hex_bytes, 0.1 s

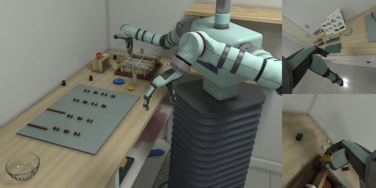R -69 741 1985, 0 100 0, 28 0 96, 18, tips 9 24 104, 20 52 105, 5 57 105. L 68 466 807, 0 100 0, 91 0 42, 81, tips 13 10 103, 18 -89 104, 3 -90 105. Base. Camera 828, 1 48 88, 100 -2 0

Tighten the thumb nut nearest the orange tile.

7F78038007FF802813F79800800800800800800800800800800800800800800800000800800800800800800800800800800800800
